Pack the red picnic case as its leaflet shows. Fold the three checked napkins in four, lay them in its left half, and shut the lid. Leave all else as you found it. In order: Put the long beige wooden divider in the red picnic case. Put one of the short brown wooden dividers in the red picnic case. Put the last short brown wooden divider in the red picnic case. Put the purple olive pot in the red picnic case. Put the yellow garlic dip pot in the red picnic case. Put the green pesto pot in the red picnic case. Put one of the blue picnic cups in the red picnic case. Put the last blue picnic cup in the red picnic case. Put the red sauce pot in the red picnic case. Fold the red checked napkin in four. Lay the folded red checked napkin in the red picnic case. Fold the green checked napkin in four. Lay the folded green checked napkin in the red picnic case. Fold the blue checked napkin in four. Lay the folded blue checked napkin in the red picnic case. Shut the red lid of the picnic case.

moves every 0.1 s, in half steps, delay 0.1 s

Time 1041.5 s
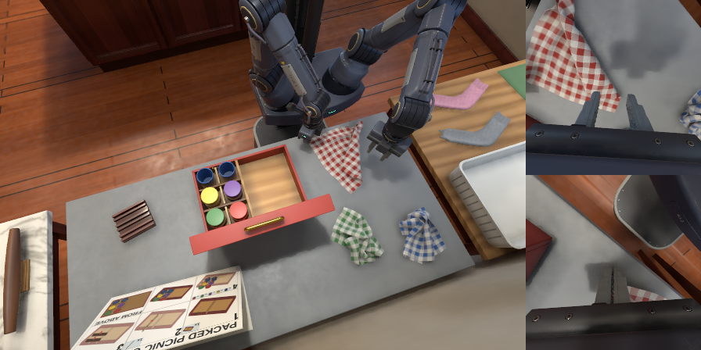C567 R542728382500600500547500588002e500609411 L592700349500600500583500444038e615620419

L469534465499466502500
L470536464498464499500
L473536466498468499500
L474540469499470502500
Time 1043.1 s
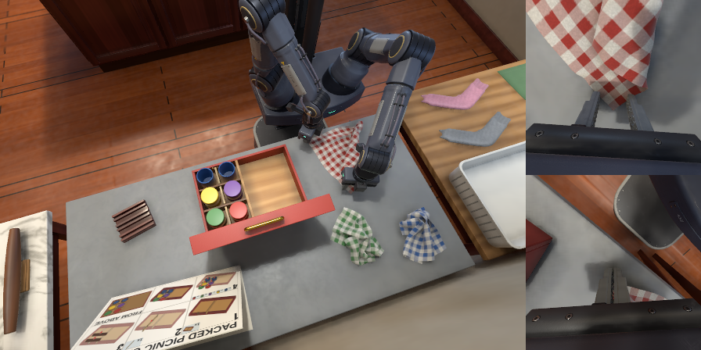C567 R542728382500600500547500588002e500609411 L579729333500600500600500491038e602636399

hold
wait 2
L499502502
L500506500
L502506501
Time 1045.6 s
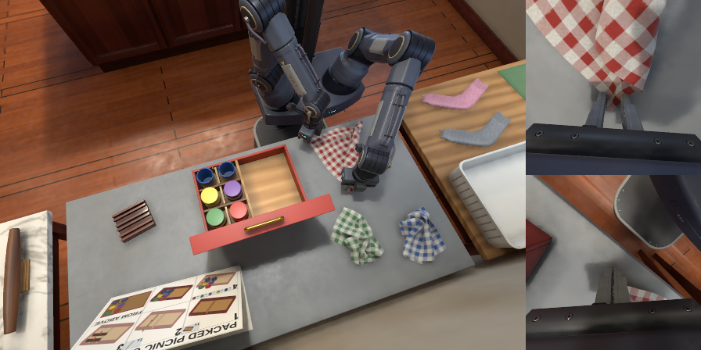C567 R542728382500600500547500588002e500609411 L579730333500600500600500491021e602636399

hold
hold
L500506503
L500506503500500500494
hold
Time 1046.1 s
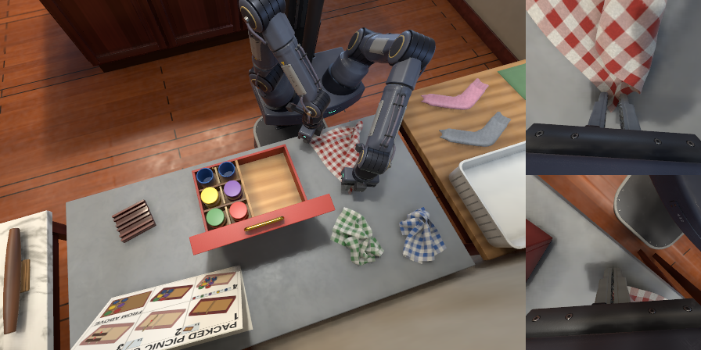C567 R542728382500600500547500588002e500609411 L579730333500600500600500491011e602636399

hold
L502504504
L502504504500500500496
hold
L500506503500500500503
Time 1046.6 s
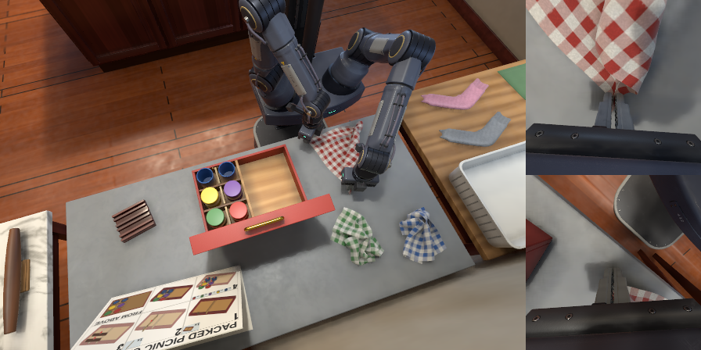C567 R542728382500600500547500588002e500609411 L579730333500600499600500491004e602636400

hold
L500504503500500500495
hold
hold
L502506504
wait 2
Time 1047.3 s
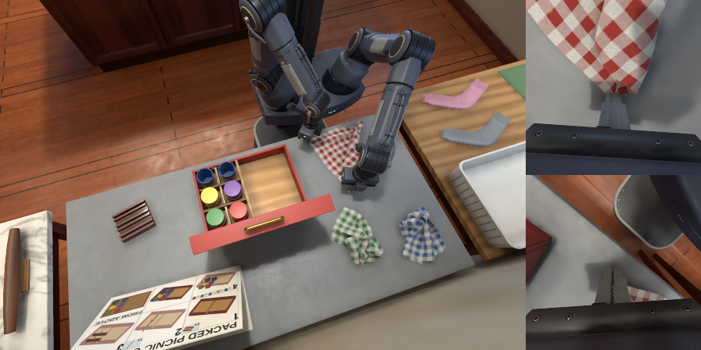C567 R542728382500600500547500588002e500609411 L579730333500600499600500491000e602636400

L500504503
hold
hold
L500506503
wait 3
L502504504
hold
hold
L500502503
L502498501501500498500
L502494501
L502490501500500500540
L502486501500500500500
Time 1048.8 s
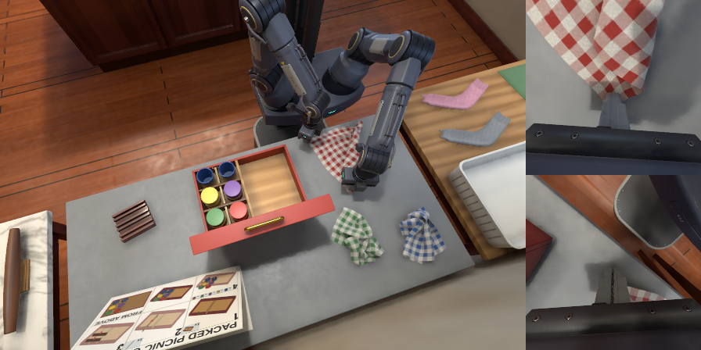C567 R542728382500600500547500588002e500609411 L579729333500600500600500491000e602636400

L502486501
L500490503
L500492503
L500494503
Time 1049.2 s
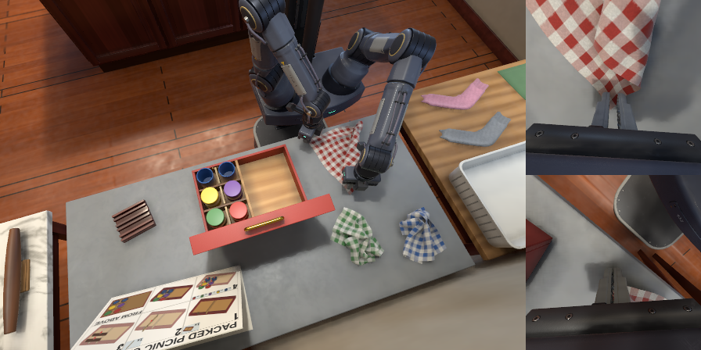C567 R542728382500600500547500588002e500609411 L579727333500600500600500491024e602635400

hold
L500496500
L500496500500498500500
hold
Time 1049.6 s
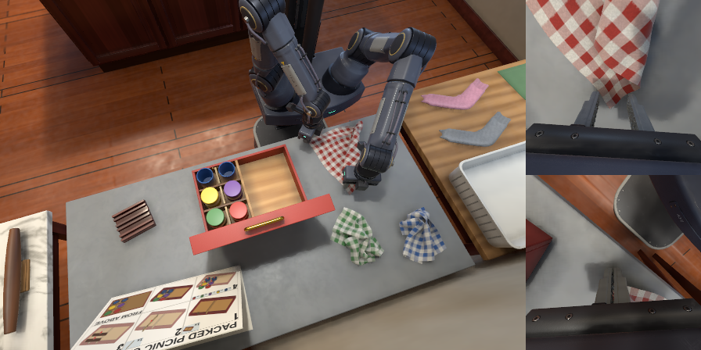C567 R542728382500600500547500588002e500609411 L579726333500600500600500492040e602635400

L500500503
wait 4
L502498501
hold
hold
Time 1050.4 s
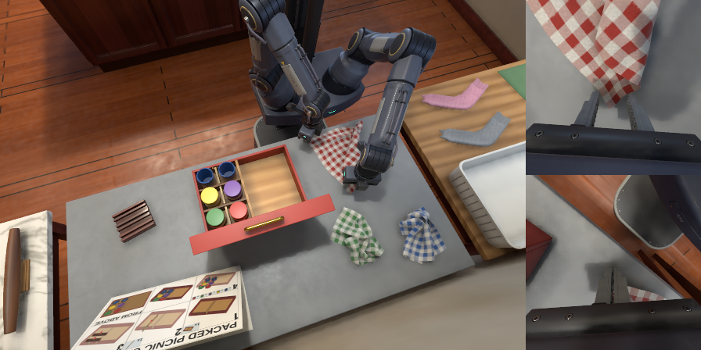C567 R542728382500600500547500588002e500609411 L579726333500600500600500492040e602635400

hold
L500500500500502500500
L498502499500502500504
L498506496500502500500
L498510496500504500500
L498510496
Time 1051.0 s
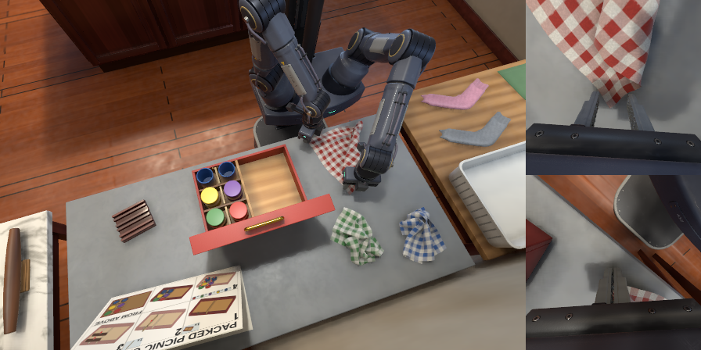C567 R542728382500600500547500588002e500609411 L579727332500600500600500491041e602636399

L497508495500504500500
L495506496
L498504499
hold
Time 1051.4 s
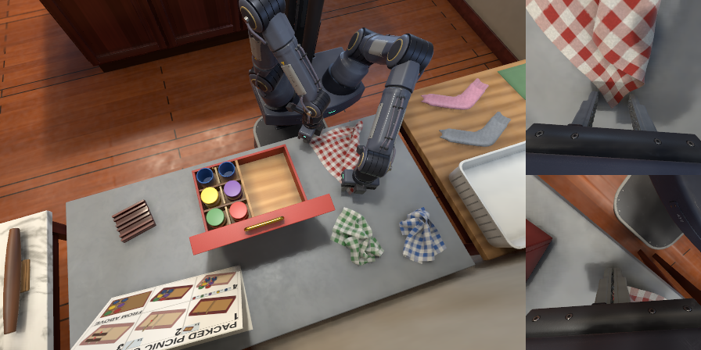C567 R542728382500600500547500588002e500609411 L578729331500600501599500488044e601638398

L502500501
hold
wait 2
L499500502
L499502502
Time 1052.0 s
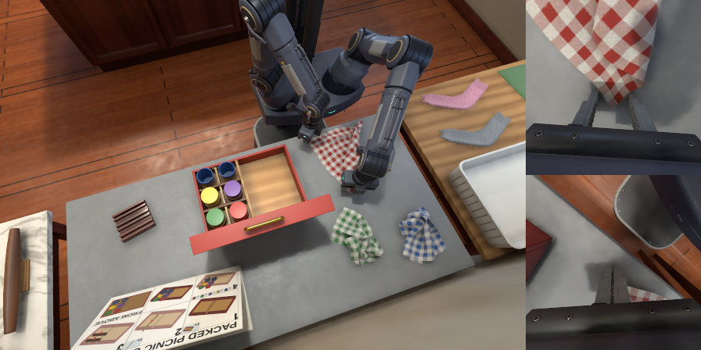C567 R542728382500600500547500588002e500609411 L579729331500600501599500488044e601638398

L500502503
L500502503499500502494
L500504503
L500504503500500500493
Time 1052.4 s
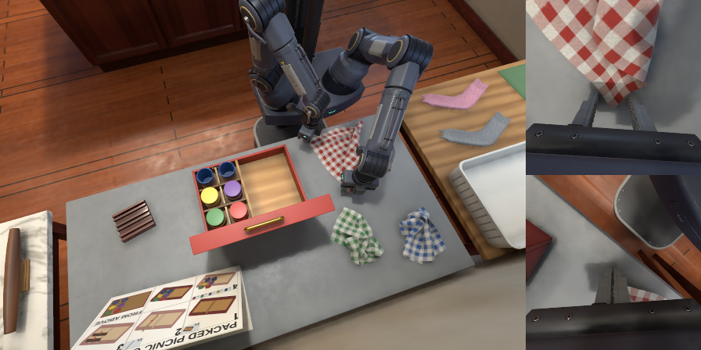C567 R542728382500600500547500588002e500609411 L578730331500600500599500488044e602638398

hold
L502502501
hold
L502502501500500500495
hold
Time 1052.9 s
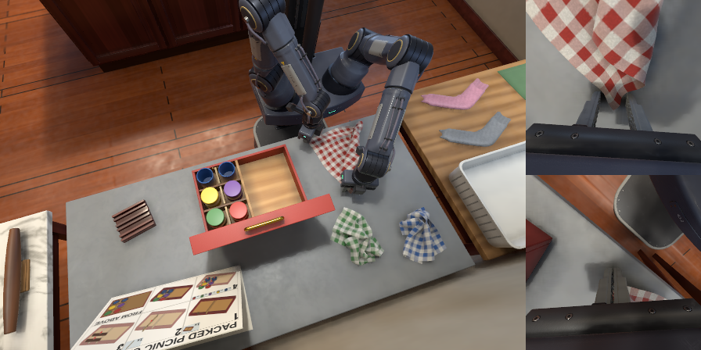C567 R542728382500600500547500588002e500609411 L579730331500600500599500488032e602638398

hold
hold
L500504503500500500495
hold
L500502503
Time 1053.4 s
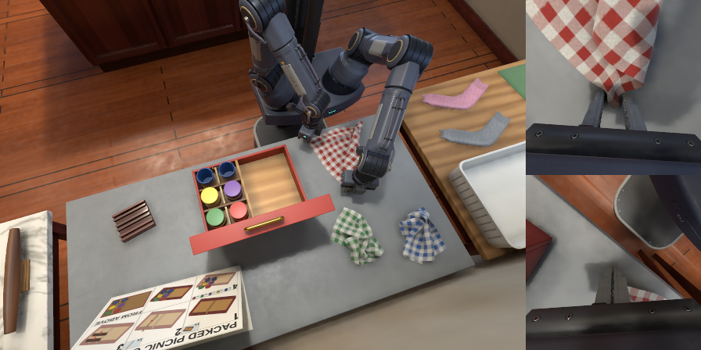C567 R542728382500600500547500588002e500609411 L579730331500600500599500488026e602638398

hold
L500502503500500500494
hold
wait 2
L500502503500500500495
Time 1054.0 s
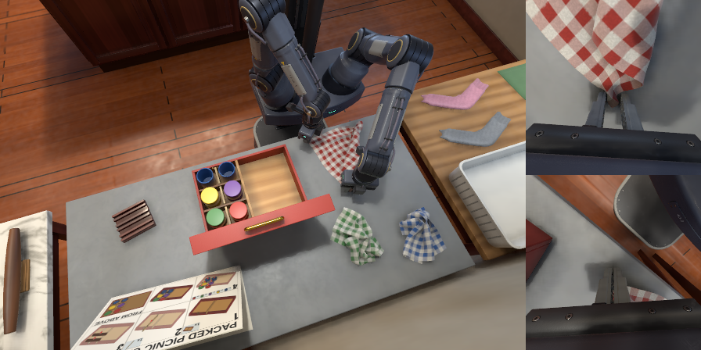C567 R542728382500600500547500588002e500609411 L579730331500600500599500488020e602638398

L500504503
hold
L500502503
L500502503500500500494
hold
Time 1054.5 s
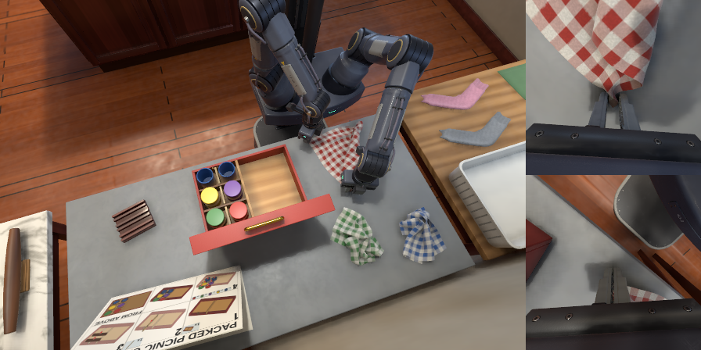C567 R542728382500600500547500588002e500609411 L579730331500600500599500488010e602638398

hold
hold
L500502503500500500497
hold
L500502503500500500504
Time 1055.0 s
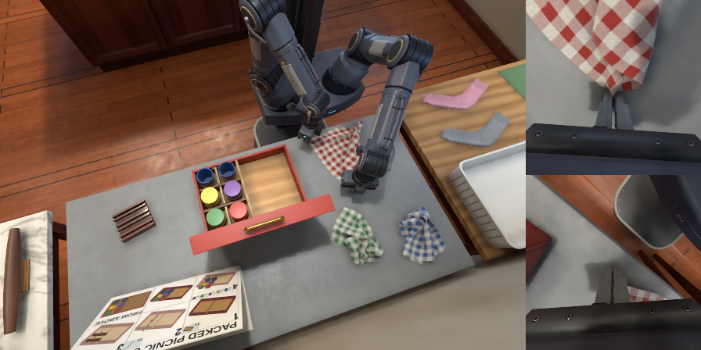C567 R542728382500600500547500588002e500609411 L579730331500600500599500488003e602638398

hold
L500502503500500500495
hold
hold
hold
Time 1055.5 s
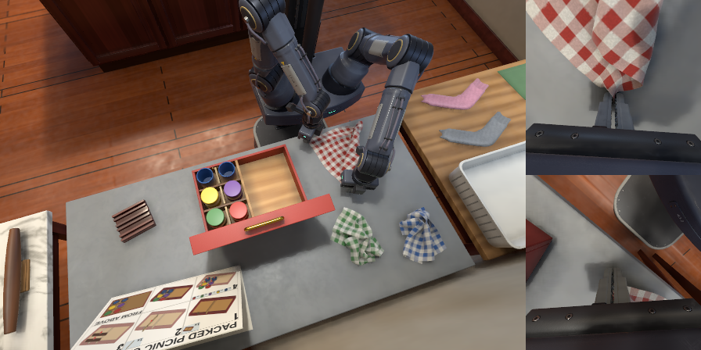C567 R542728382500600500547500588002e500609411 L579730331500600500599500488001e602638398

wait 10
R500496503 L500500503
R500492503 L498496503500502500500
R502488501 L498488503
R502484501 L496478502500502500500
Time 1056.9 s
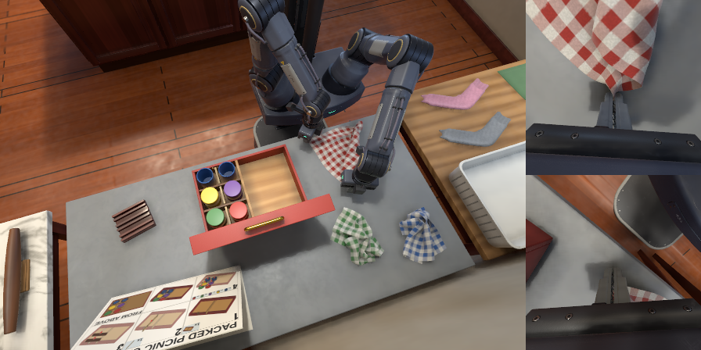C567 R542727382500600500547500588002e499609412 L578730331500600500599500487001e602637398

R502478504500498503500 L496472502500504500500
R502474504 L493470502
R502466501 L492462501499506502500
R503458500 L490454500496508502500
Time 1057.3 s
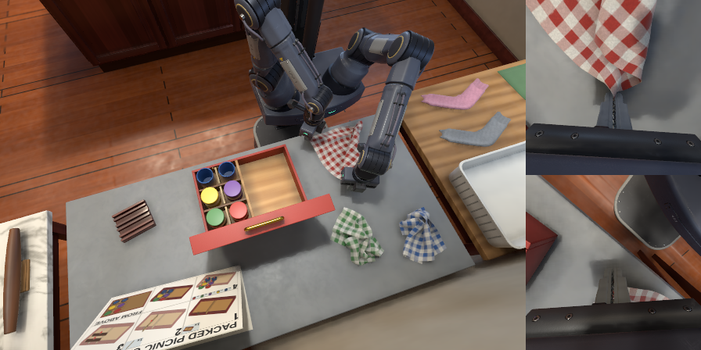C567 R542722382499600500546500589002e495608414 L577724331500600500599500485001e601635400

R503448502 L490444497495508503500
R503442502 L487438494495508506500
R503438502 L487434494495510506500
R504436501 L488432493493510505500
